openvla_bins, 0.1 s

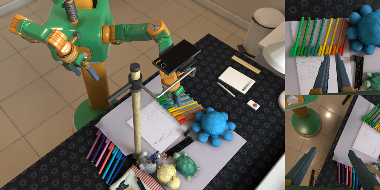R -221 -78 1113, 28 46 85, 87 25 -42, 80. L 146 33 1173, 26 52 81, 68 50 -54, 13. Camera 1810, 0 -60 -80

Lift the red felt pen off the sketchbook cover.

130 130 128 131 135 132 255 137 136 131 130 138 136 42
